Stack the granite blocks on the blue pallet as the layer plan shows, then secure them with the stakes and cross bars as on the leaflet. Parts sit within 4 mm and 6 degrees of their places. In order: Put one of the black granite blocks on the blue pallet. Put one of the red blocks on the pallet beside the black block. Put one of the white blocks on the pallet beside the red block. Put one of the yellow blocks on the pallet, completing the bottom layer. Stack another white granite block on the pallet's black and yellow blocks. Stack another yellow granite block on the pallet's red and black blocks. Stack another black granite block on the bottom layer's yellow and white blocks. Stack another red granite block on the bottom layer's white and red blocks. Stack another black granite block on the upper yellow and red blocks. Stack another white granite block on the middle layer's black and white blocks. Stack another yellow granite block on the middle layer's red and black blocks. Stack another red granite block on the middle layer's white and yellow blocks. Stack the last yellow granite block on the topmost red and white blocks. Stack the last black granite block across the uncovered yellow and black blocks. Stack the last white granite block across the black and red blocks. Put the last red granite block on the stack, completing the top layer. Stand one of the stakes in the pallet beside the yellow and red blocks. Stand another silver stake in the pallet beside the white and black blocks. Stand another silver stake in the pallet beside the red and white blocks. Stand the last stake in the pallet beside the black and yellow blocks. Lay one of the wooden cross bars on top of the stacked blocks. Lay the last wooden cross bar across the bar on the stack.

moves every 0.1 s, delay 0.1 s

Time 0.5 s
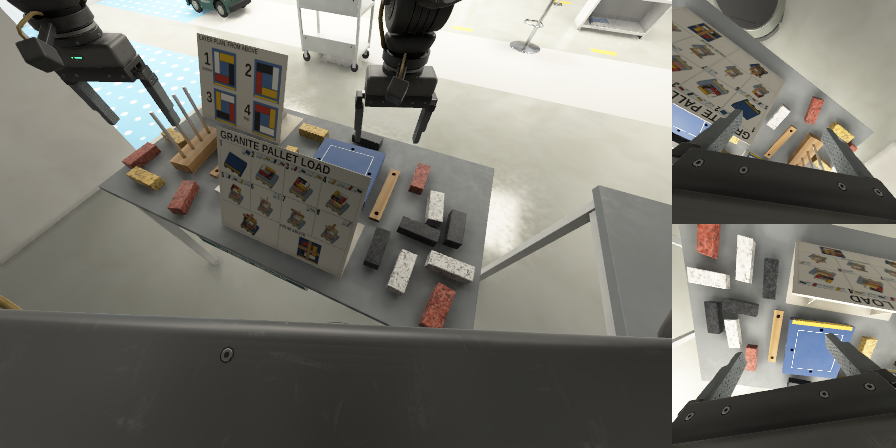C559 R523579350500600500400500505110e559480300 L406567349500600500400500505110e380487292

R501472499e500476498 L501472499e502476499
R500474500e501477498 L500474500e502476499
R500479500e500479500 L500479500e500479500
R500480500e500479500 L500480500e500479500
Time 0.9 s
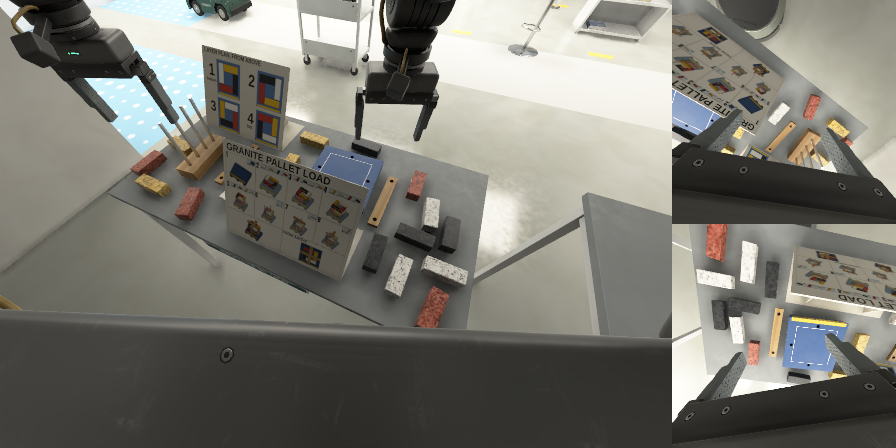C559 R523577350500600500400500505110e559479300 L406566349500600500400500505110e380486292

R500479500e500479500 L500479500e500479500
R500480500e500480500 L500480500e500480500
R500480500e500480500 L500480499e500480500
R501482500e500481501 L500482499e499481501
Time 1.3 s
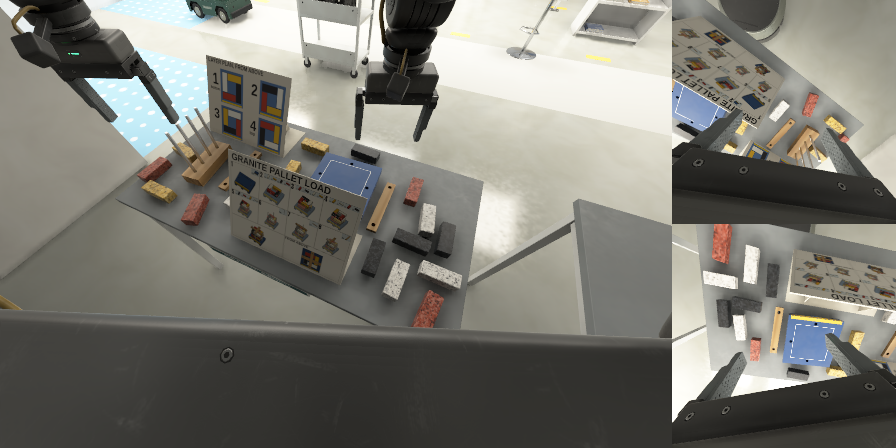C559 R523577350500600500400500505110e559479300 L406566349500600500400500505110e380486292

R500487500e500483503 L501487500e498483502
R500495500 Le498491502
R500499500 L500499501
hold
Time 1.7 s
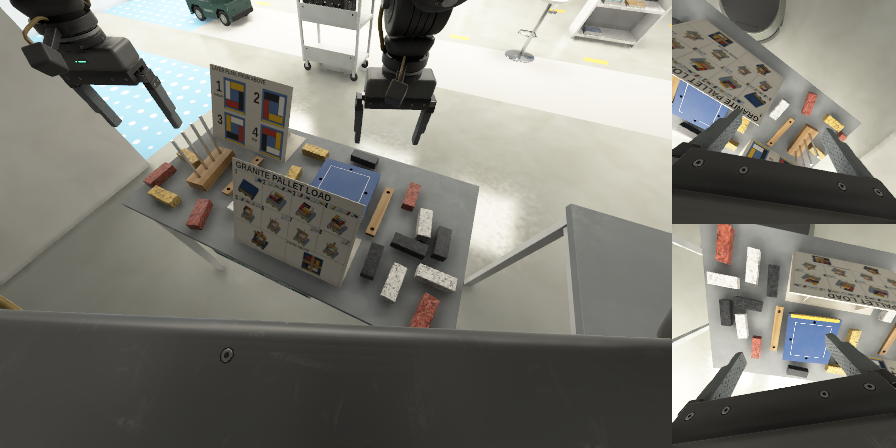C559 R523580350500600500400500505110e559480301 L406568349500600500400500505110e380487292

hold
hold
L500499499
L499499499
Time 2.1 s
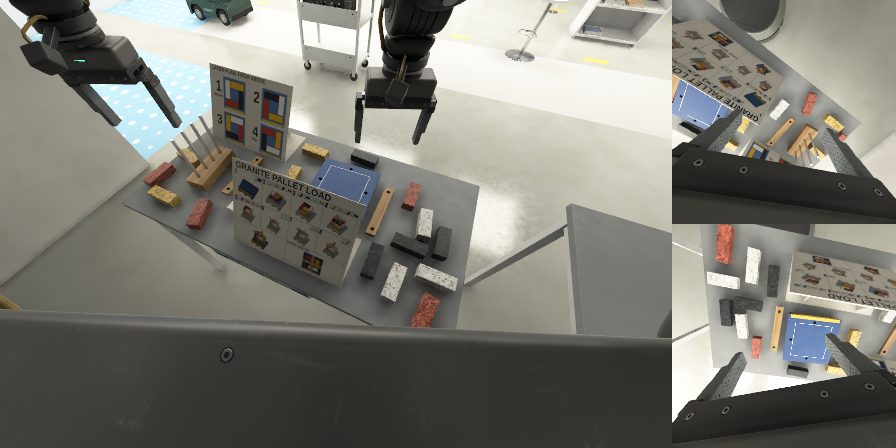C559 R523579350500600500400500505110e559480300 L406568349500600500400500505110e380487292

L497499499500500499500
L494498498501500498500
L491497496502500497500
L488497494502500497500e489500486
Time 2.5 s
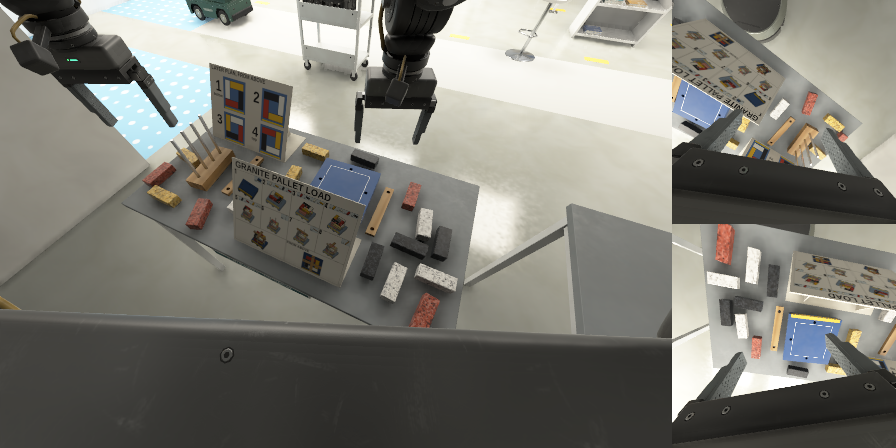C559 R523579350500600500400500505110e559480300 L403567348503600501400503505110e376487289

L486498493502500496500e487500483
L484497492502500495500e484502480
L483498490503501493500e480504477
L482499489504501492500e477507474
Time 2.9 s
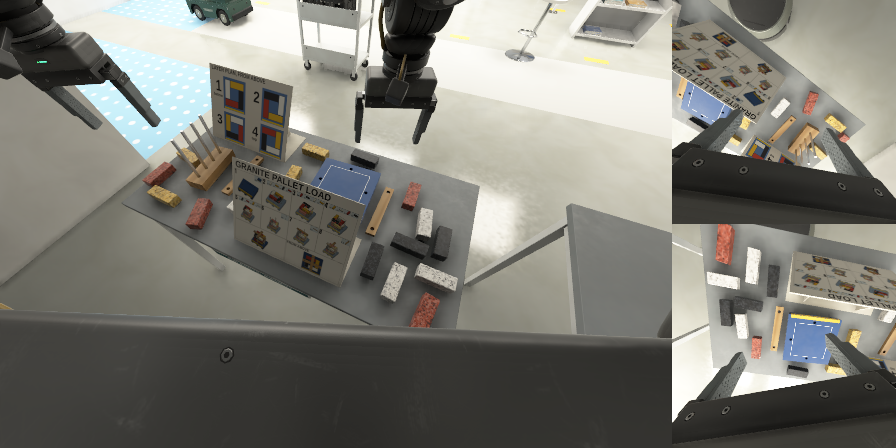C559 R523579350500600500400500505110e559480300 L397566345510599505401510506110e370488281

L483501488504502491500e475510472
L484503486505502490500e474513470
L486504485505503488500e473517468
L489506485506504487500e472522468
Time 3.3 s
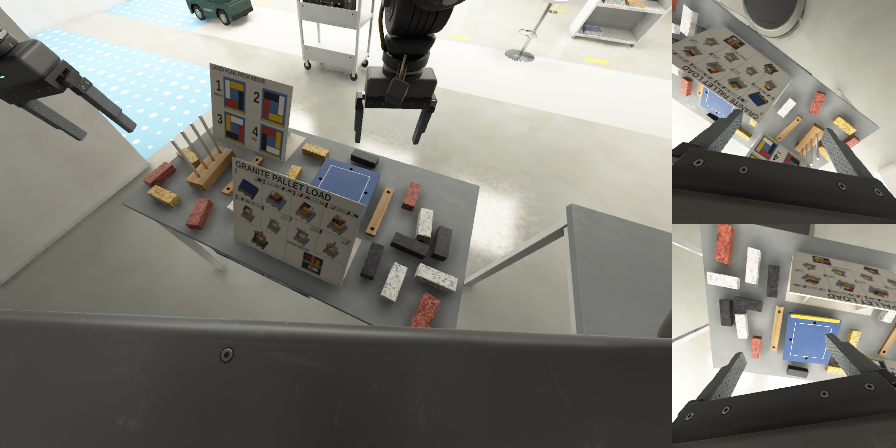C559 R523579350500600500400500505110e559480300 L390567340526596511404525510110e359494269

L494509485507506486500e473527469
L499512486508507484500e473532470
L505513487509508483500e474538472
L511513489510509483500e476542475
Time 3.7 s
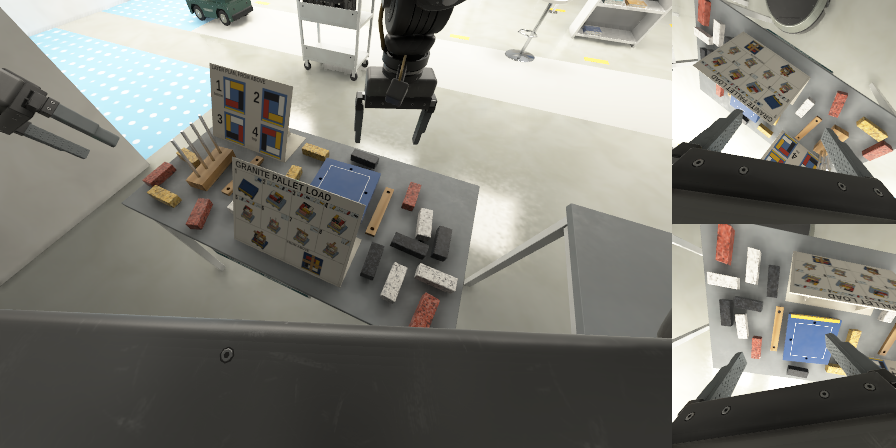C559 R523579350500600500400500505110e559480300 L389572334548586518413544524110e347507256

L516513491510509483500e480544481
L517512494509508484500e483543486
L517511496509507486500e487542490
L516510498508506488500e490539494
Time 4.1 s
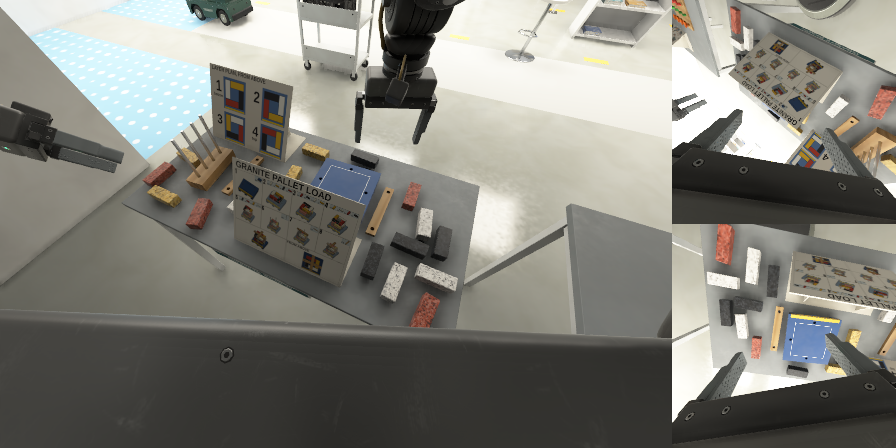C559 R523579350500600500400500505110e560480300 L396577331569569522429558540110e339526249

L517510500507506489500e492539499
L520509502507506490500e494537503
L525509503507507490500e497536508
L530507505507508491500e499533514
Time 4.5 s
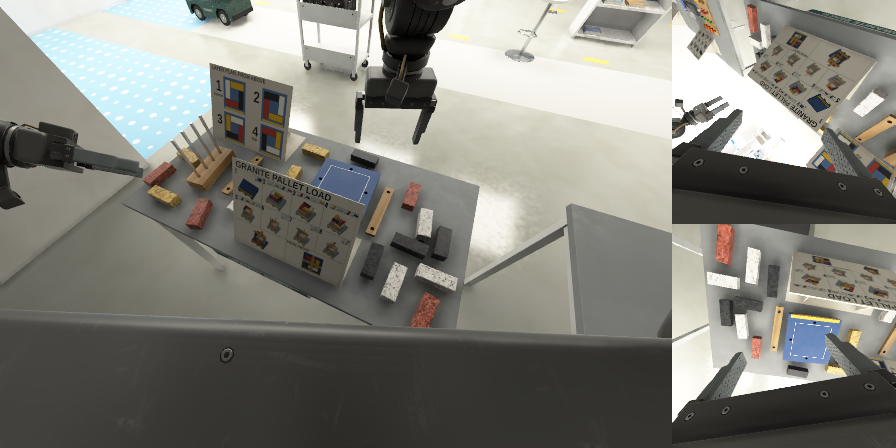C559 R524579350500600500400500505110e560480300 L404581331581555521443563553110e337542250

L534505506507510491500e501531518
L537503506508511492500e502528523
L539501505508512493500e504523527
L538500505507512495500e507517529
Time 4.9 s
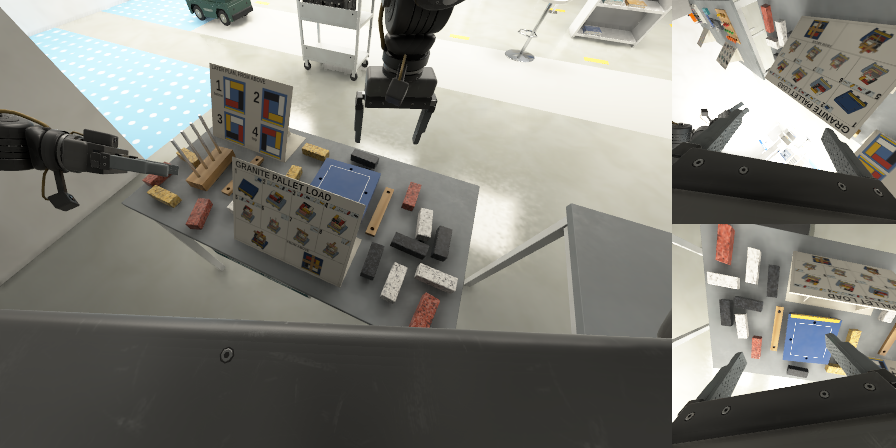C559 R523579350500600500400500505110e559480300 L419583333589543513460562568110e338553260

L534501506507511497500e507512531
L531503507507511499500e509507532
L529503507507511501500e510501533
L527503507506511502500e512497532
